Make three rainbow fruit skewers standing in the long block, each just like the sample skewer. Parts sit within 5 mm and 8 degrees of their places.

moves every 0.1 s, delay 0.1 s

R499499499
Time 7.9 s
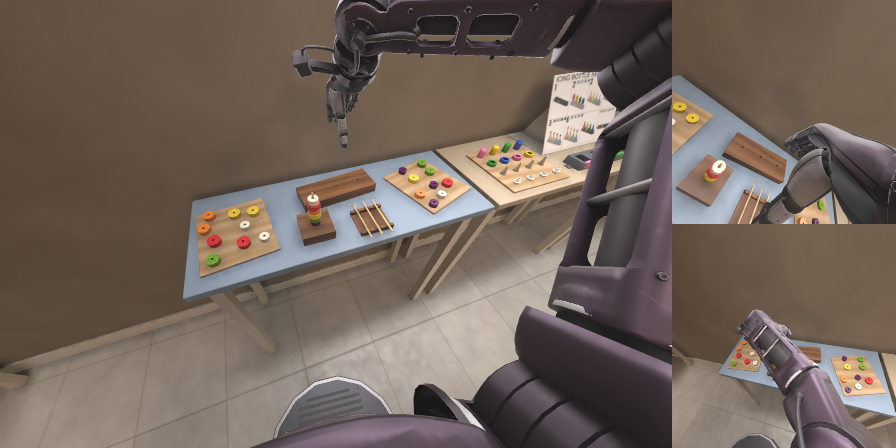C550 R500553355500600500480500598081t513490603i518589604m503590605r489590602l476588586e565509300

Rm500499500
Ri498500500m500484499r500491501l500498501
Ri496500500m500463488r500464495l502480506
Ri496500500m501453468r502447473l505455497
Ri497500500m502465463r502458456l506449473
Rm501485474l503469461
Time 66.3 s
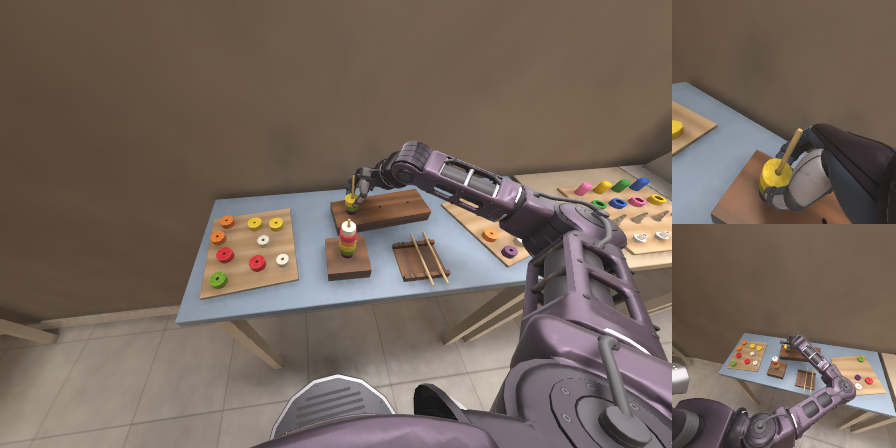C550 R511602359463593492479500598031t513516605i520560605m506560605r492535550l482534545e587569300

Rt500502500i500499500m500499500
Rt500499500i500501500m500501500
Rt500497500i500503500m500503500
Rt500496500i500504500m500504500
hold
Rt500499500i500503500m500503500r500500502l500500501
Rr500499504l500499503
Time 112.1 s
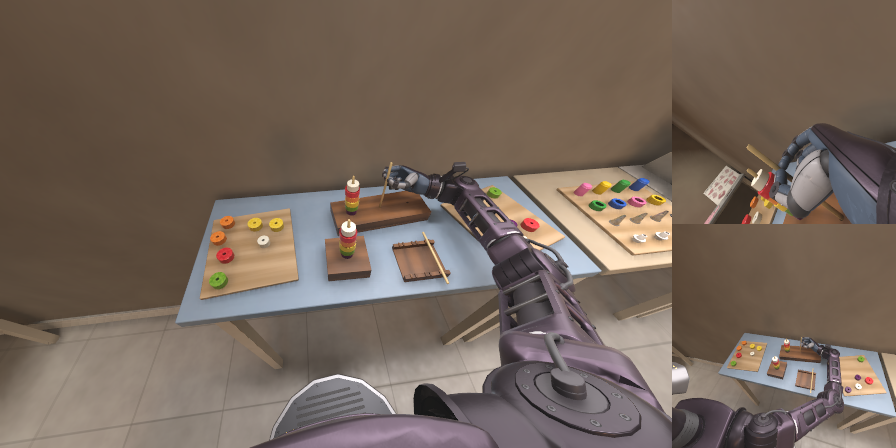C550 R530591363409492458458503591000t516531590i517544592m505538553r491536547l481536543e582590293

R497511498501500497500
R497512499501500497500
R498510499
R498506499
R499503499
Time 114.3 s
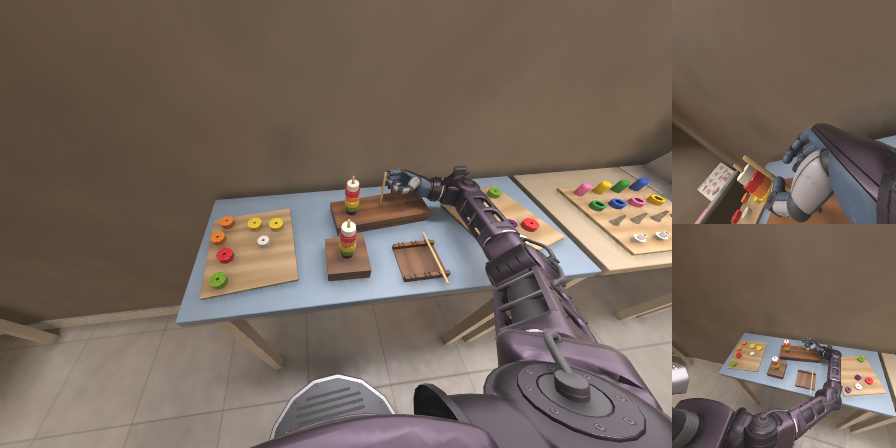C550 R533596364409495458458504591011t515523590i515555592m505536562r491534553l481534548e580589296

R506496502r500500502l500500501
R503498500
R500499499
hold
Rl501499500
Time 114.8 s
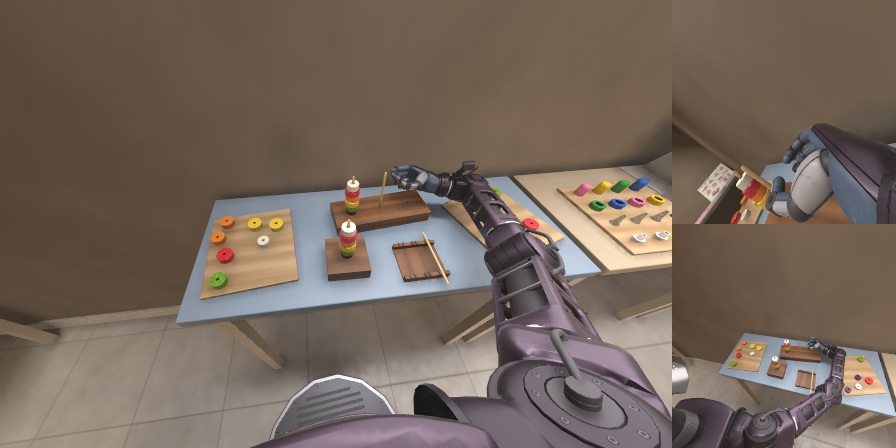C550 R539594367409495458458504591011t515523590i515555592m505536562r491534556l482534549e579586299

hold
Rl500499501
R499499498l500500501
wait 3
Rt500500502i500502502m500500501
Rt500495507i499508508m499501509
Rt500483513i501520513m499508526
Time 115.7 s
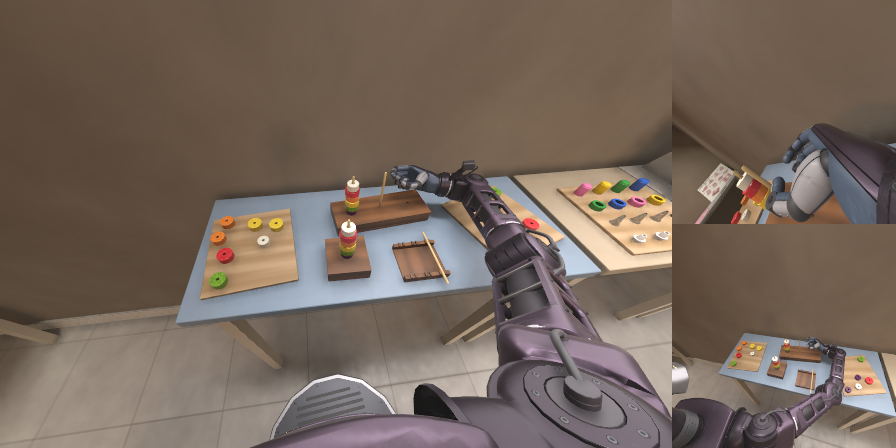C550 R538594367409495458458504591011t515522591i515557593m505536563r492534556l482533550e579586299

Rt500474512i503526510m499532539
Rt500474505i505523503m500550531
Rt498484500i502513499m501538515
Rt498491498i503506499m501523501
Ri502502500m501510500
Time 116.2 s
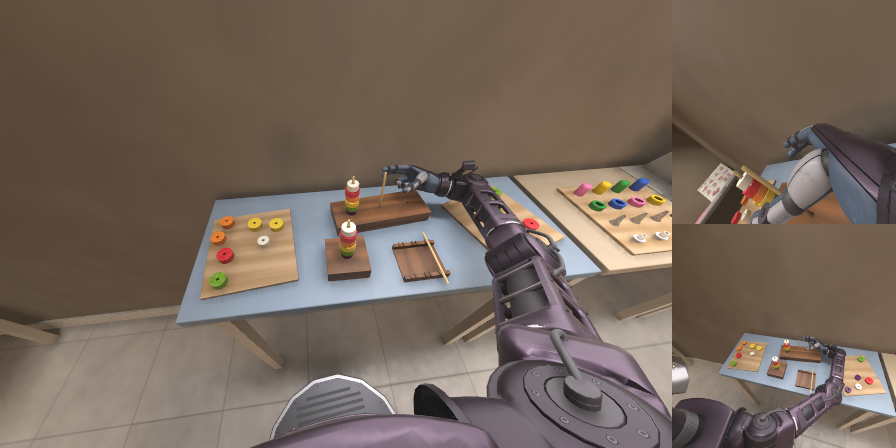C550 R538594367409495458458504591078t514493604i518587604m505580606r492534556l482533550e579586299

hold
hold
Rt500517502i500488501m500488500
Rm500488500
Rt500515501i500488500m500489500
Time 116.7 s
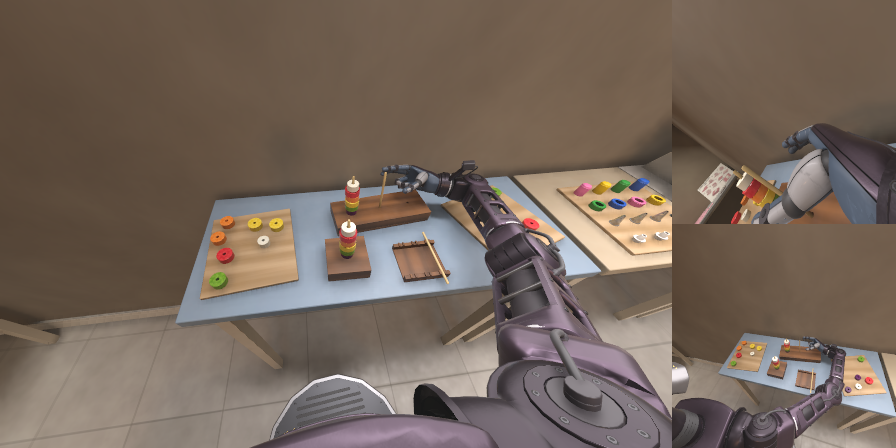C550 R538594367409495458458504591072t513497604i520582606m505583606r492534556l482533550e579586299

Rt500510500i500489500m500489500
Rt500511500i500488500m500488500
Rt500508500i500488500m500488500
Ri500495500m500495500
Rt500499500i500499500
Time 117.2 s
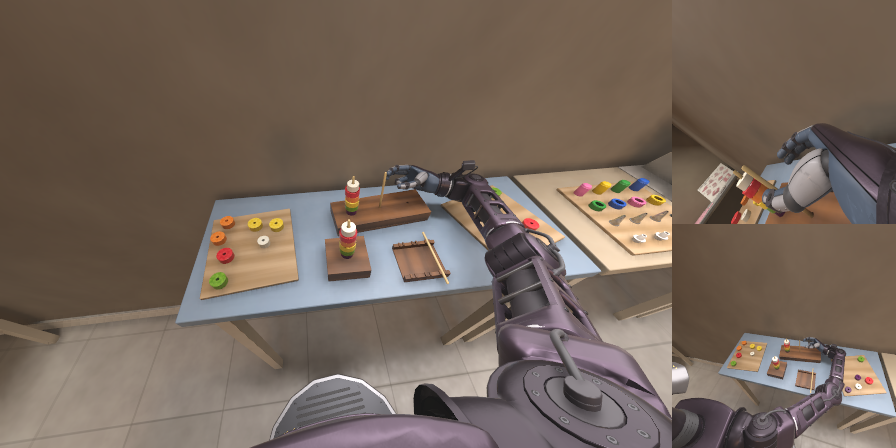C550 R538594367409495458458504591038t513514605i520564605m505565606r492534556l482533550e579586299

Rt500505499i500498500m500497499r500500499l500500499
Rt500502500l501500500
Rt500504499
Rt500499500m500501500
Rt500499500m500500501
Rt500499500
Rm500499500
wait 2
R500499499500500499500
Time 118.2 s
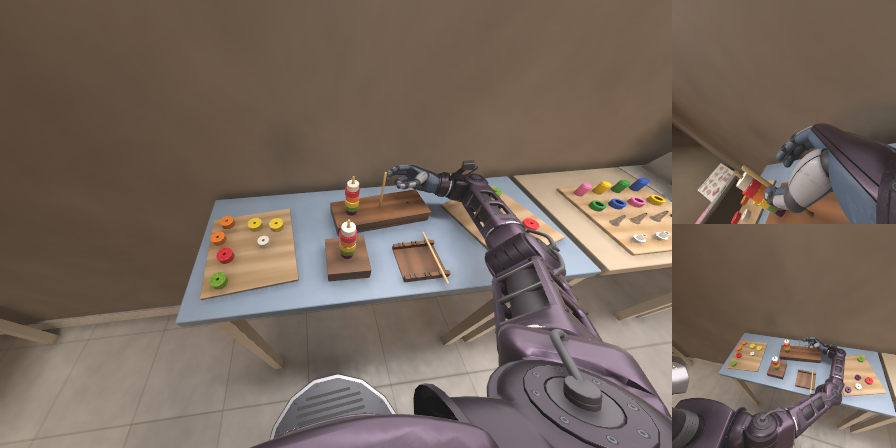C550 R538594367409495458458504591032t513517604i520562605m505562605r492534555l483533550e579586299

R502498499500500496500
R506496500501501490500
R512494500503502483500e518481496
R520493500504504477500e525473494
R529495499504506471500e529468488
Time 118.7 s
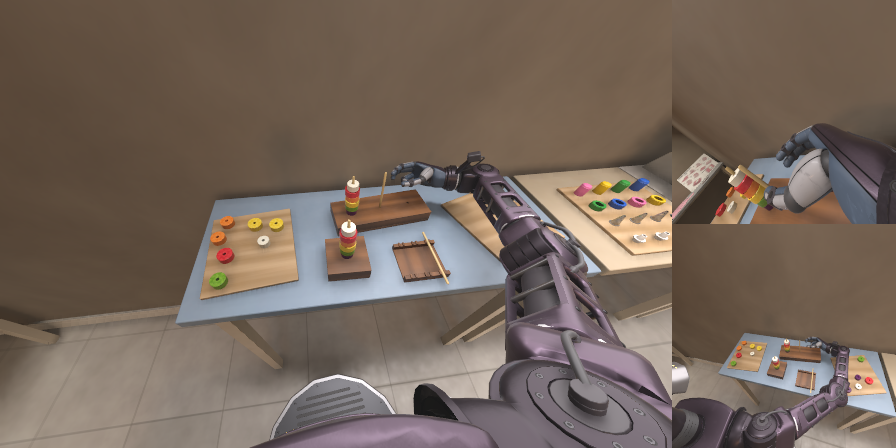C550 R541593367409509460460509591032t513517604i520562605m505562605r492534555l483533550e583581298

R540496497504508467500e532463481
R552498492505511466500e535462473
R563501486505514465500e536463463
R571504478506515466500e535465454
R573507469506515469500e531473448
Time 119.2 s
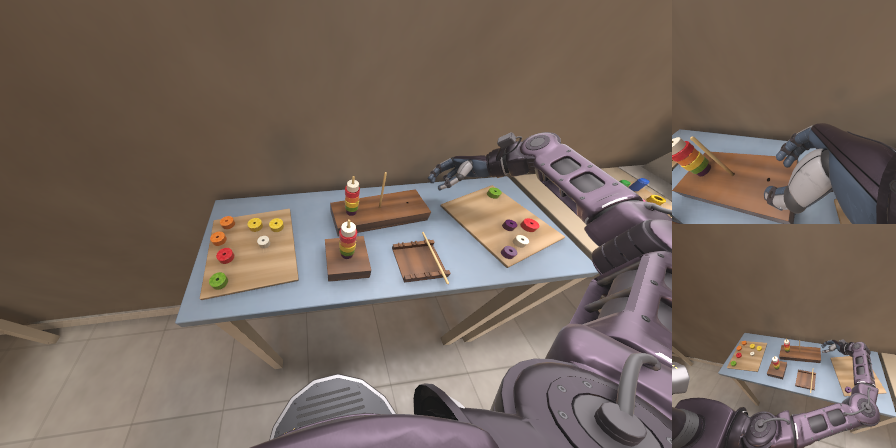C550 R570594364428567480490519598032t513517604i520562605m505562605r492534555l483533550e600563285

R570510461505515474500
R563514455505514478500
R551517452504513483500
R537519452504511489500
R525521455504508493500
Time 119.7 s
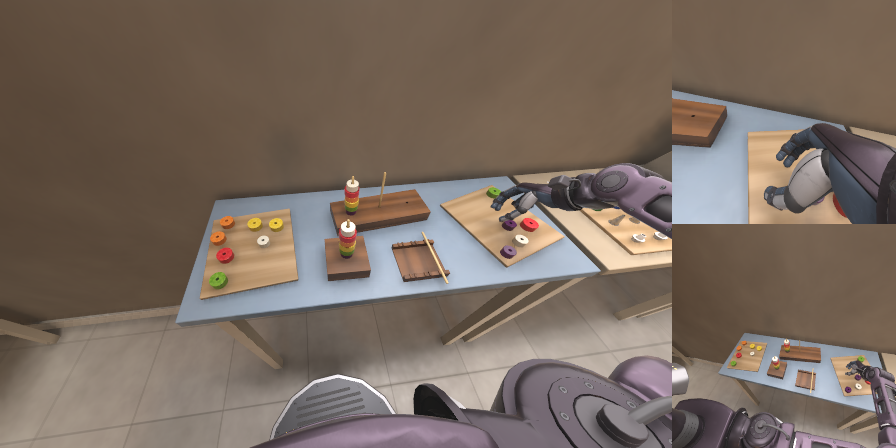C550 R604603342459591502521508597032t513517604i520562605m505562605r492534555l483533550e613550256

R515520461504506496500e503508459
R506517470503505498500
R500514479503503499500
R499509487
R498502496500500500500
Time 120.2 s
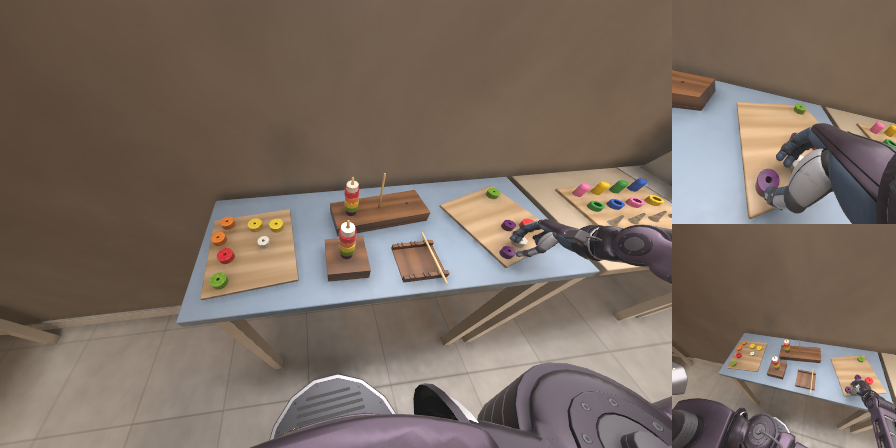C550 R610612326464593512530500595032t513517604i520561605m505562605r492534555l483533550e613550237

hold
hold
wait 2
R499500502
hold
hold
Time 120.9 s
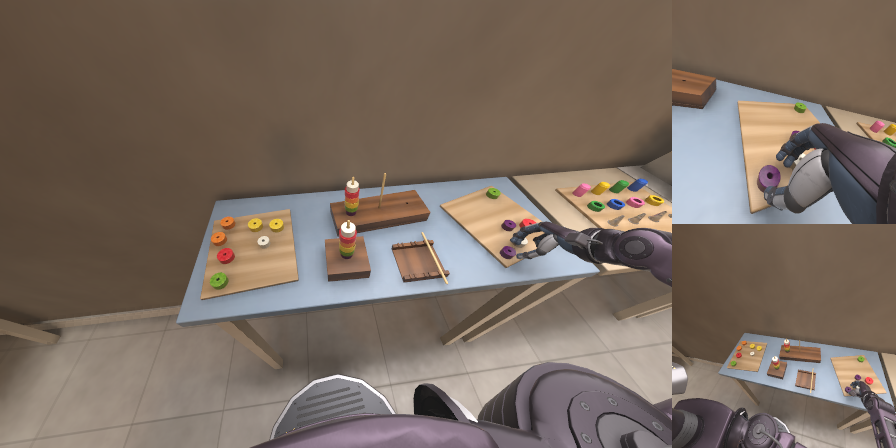C550 R610613326464593511530500595032t513517604i520561605m505562605r492534555l483533550e613549236

hold
R495505501
R493510502500501500500
R493512503
R494510502
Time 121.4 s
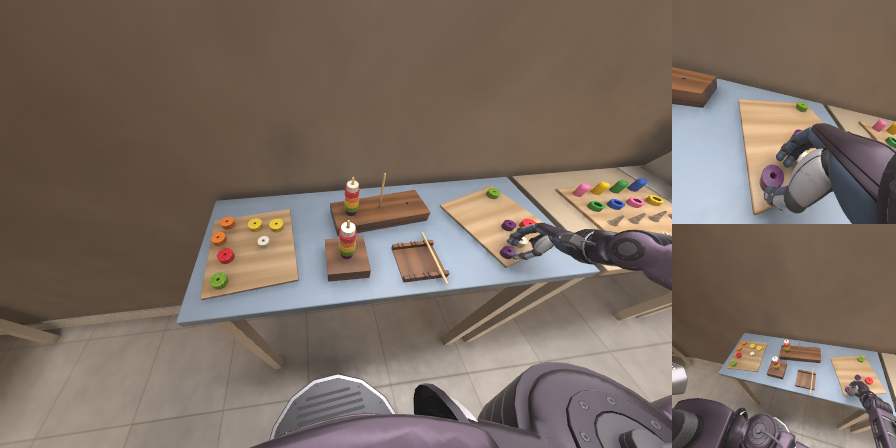C550 R608615326464593511531500595032t513517604i520561605m505562605r492534555l483533550e613549237

hold
R498501500
hold
Rt500504500i500495500m500495500
hold
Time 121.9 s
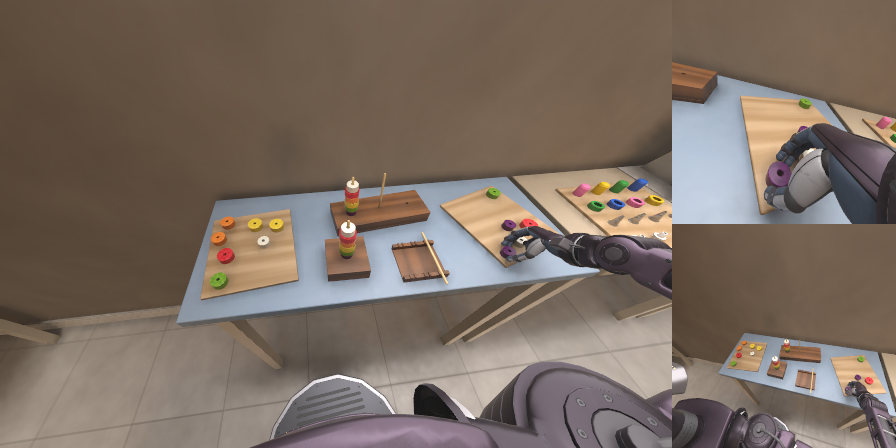C550 R607617327464593512531500595032t513517604i520561605m505561605r492534555l483533550e614549239

Rt500504500i500495500m500495500
Rt500501500i500495500
Rt500499500i500495500m500501500
Rt500502500i500499500m500499500
Rt500508499i500498499m500497499r500500499l500500499
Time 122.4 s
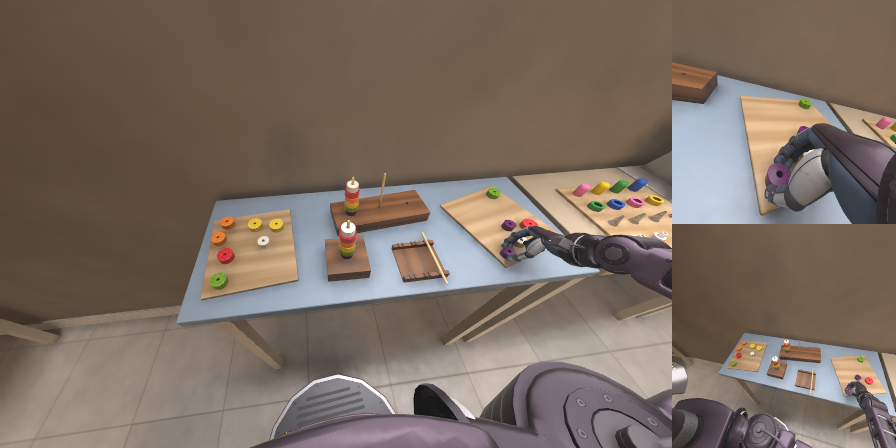C550 R607617327464593512531500595025t513518605i520555606m505557605r492534555l483533550e614549239

Rt501507499i500500499r500500498l500500498
Ri500497499m500497499r500500497
Rl500500498
hold
Rt500505499r500501499l500501498
hold
R498496501
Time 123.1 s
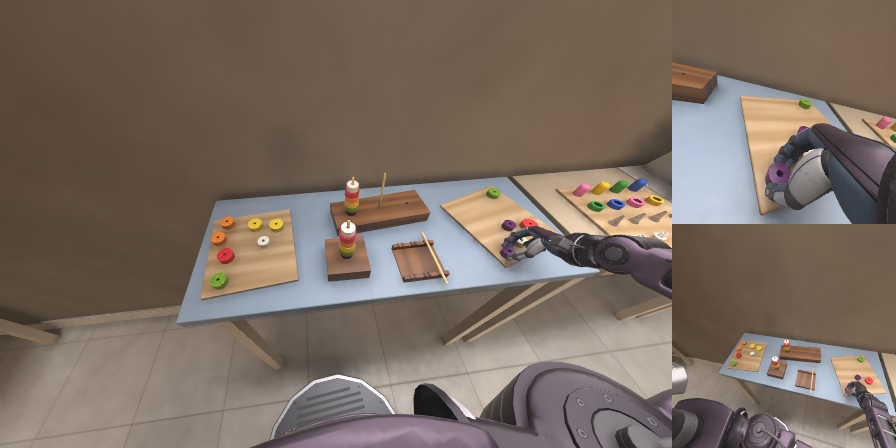C550 R607617327464593512531500595023t513521604i520555605m506556605r492534552l482533547e614549239

R497488501
R489479504m500497499r500500499
R476471510500499500500
R466468515500498500500
R459471519500497500500t500506499i499497499
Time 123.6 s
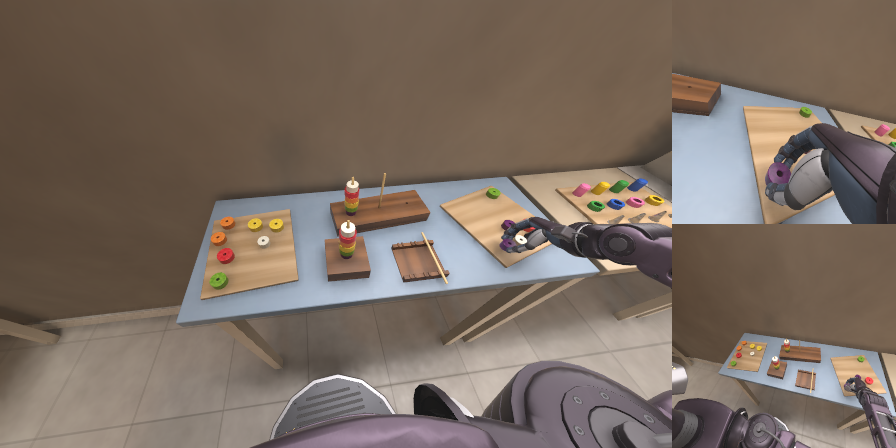C550 R603609329464593512531500595022t513521604i520555605m506556605r492534551l482534546e613548238

R455474521500497500500m499496499r500501499l500500499
R453476521500496500500
R453478521500496500500m500497499
R453479521500496500500
R453479521500496500500
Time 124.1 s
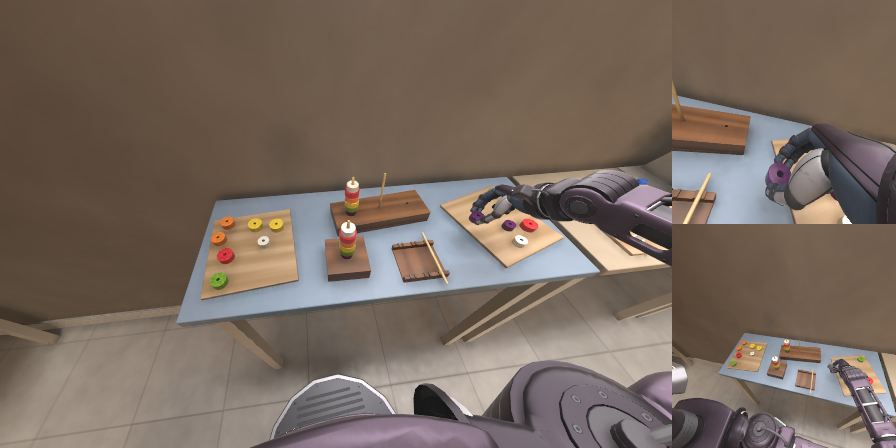C550 R580596339464593509525500597022t513521605i520555605m505556605r492535550l482534545e613549249

R453479521500496500500
R452479521501496500500
R452480521501496500500
R452481521500497500500e482504545
R451482521500497500500e478500546
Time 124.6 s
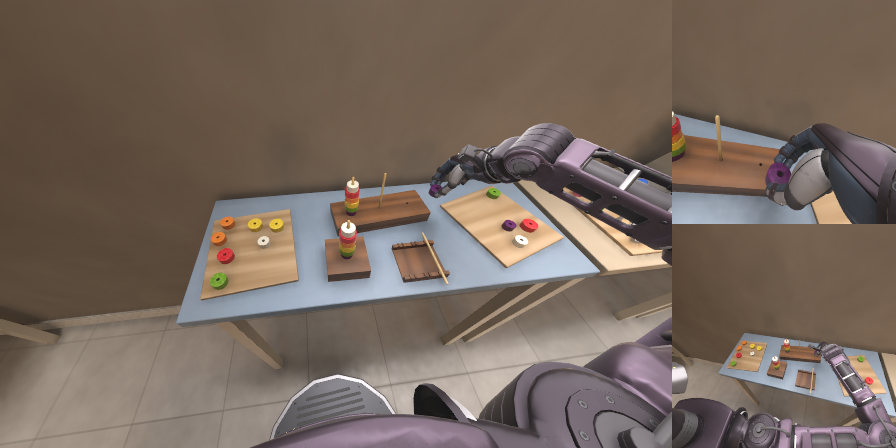C550 R556585351463593507518500598022t513521605i520555605m506556605r492535550l482534545e609553271

R453485521500497500500e476500542
R457490519e475501537
R465494515e478501529
R476499509e486501517
R487501504e494499508
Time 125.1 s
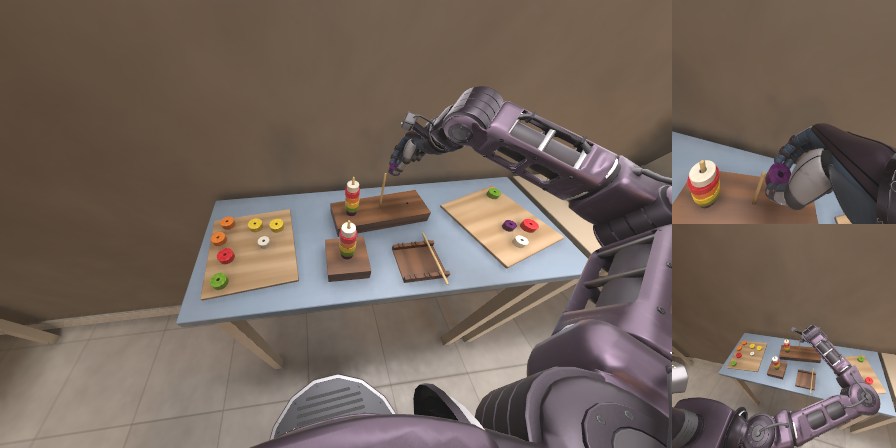C550 R533578361463593505514501599022t513521604i520554605m506556605r492535550l482534545e596554292

R495501501e498499502
hold
hold
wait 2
R499500498
hold
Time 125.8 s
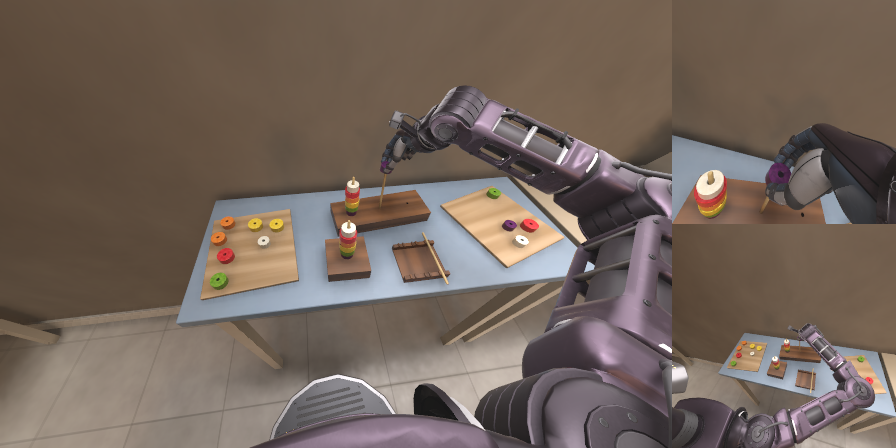C550 R530579363463593505514500599022t513521604i520554605m506556605r492535550l482534545e594553295

R500499498
hold
hold
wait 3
R498501499502500496500t501507498i500498500
R497503499503500493500
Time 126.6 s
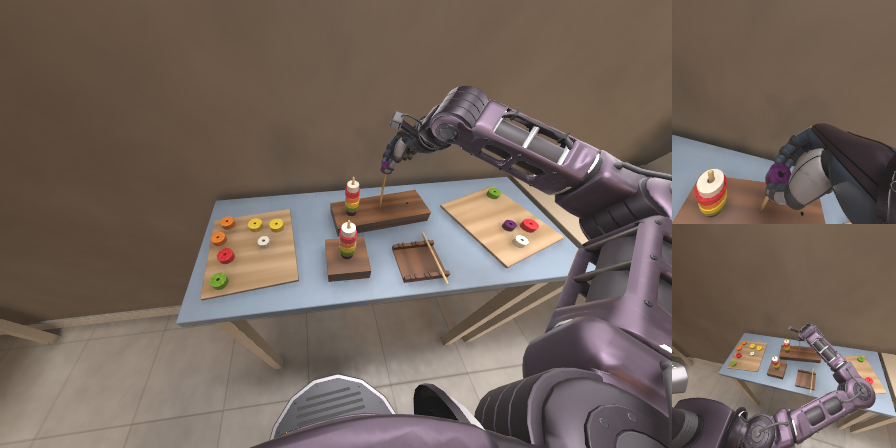C550 R530579362463593505514500599022t513521604i520554605m506556605r492535550l482534545e594553294

R497505499
R498508499
R500515499
R500522500
R500531500
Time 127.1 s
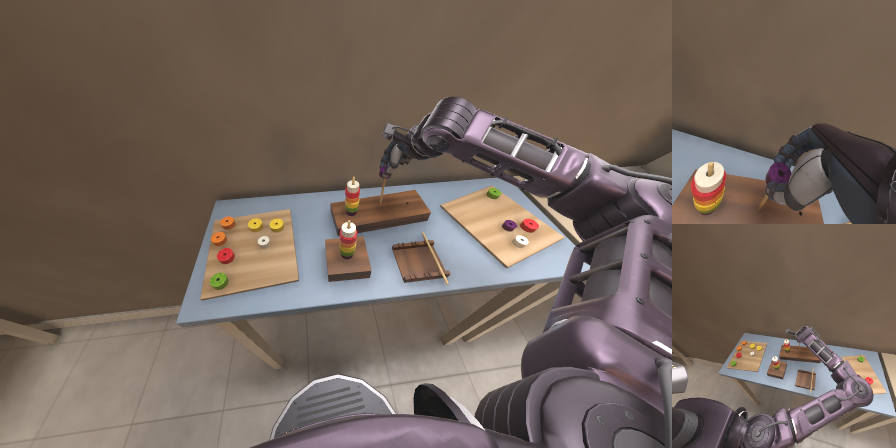C550 R530583362469595507514497599022t513522604i520555605m506556605r492535550l482534545e594555295

R500538500
R501541500
R501540500
R500535499
R499526499
